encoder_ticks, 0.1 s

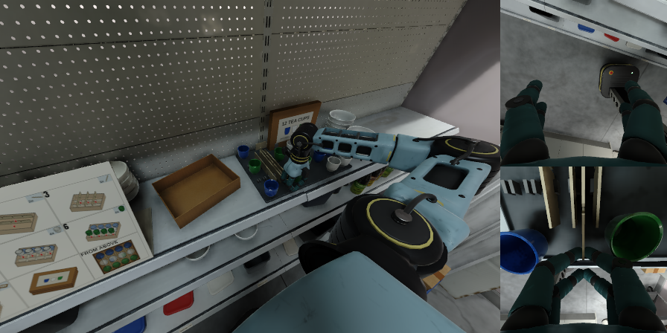R joints 87 106 -99 121 -95 80 -59, 317 -458 45, 0 0 -100, -28 -96 0, 0, tips 19 -7 131, 19 7 131, -19 5 130, -19 -6 130. L joints 128 103 -119 120 -93 101 -71, 342 440 124, 0 0 -100, 0 -100 0, 112, tips 19 66 131, 19 -66 131, -19 -66 131, -19 66 131. Torso joints 786. Base. Head -42 43. Camera 113 -55 541, 54 -49 -69, -67 -74 0
3043,3257,921,3422,962,2958,1382,0,19,-7,131,19,7,131,-19,5,130,-19,-6,130,3500,3221,694,3411,990,3195,1236,112,19,66,131,19,-66,131,-19,-66,131,-19,66,131,786,0,0,2048,1570,2541

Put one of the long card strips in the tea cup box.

3044,3283,931,3448,966,2970,1381,0,19,4,125,19,-11,122,-19,-11,122,-19,10,121,3500,3221,694,3412,990,3195,1235,112,19,66,131,19,-66,131,-19,-66,131,-19,66,131,786,0,0,2048,1570,2541
